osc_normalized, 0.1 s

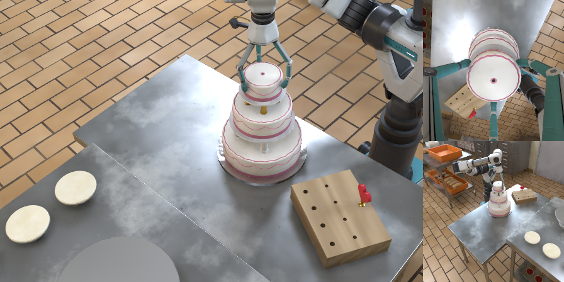R 510 -165 308, -1 1 -100, -100 4 1, 111, tips 0 -61 199, 54 31 200, -53 31 200. Base. Camera 1246 674 1292, -37 -56 -74, -80 60 -6

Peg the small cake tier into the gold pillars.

[0.000, -0.001, 0.006, 0.000, 0.000, 0.000, -0.35, 0.000, -0.021, 0.000, 0.020, 0.011, 0.000, -0.021, 0.011, 0.000, 0.000, 0.000, 0.000]
